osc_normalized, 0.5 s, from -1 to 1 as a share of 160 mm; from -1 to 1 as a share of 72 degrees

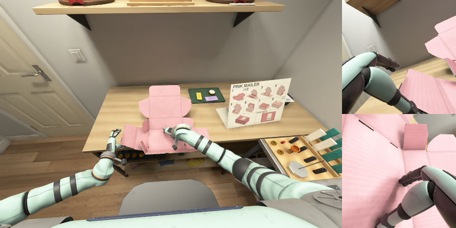R 443 -20 12, 16 -10 -98, 67 74 3, 81, tips 12 -10 103, 16 85 105, 3 88 106. L 395 251 98, 68 -26 -69, -73 -33 -60, 81, tips 12 14 102, 18 -88 105, 4 -90 106. Base. Head -4 49. Camera 70 -3 677, 64 -4 -76, -6 -100 0

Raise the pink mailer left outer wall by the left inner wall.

[0.000, 0.000, 0.000, 0.000, 0.000, 0.000, -0.66, 0.006, -0.007, -0.002, 0.009, -0.002, 0.001, 0.000, 0.000, 0.000, 0.099, -0.301, 0.189, 0.045, 0.247, -0.058, -0.82, 0.005, -0.018, 0.013, 0.000, 0.000, 0.000, 0.000, 0.000, 0.000, 0.000, 0.000, 0.000, 0.000, 0.000]
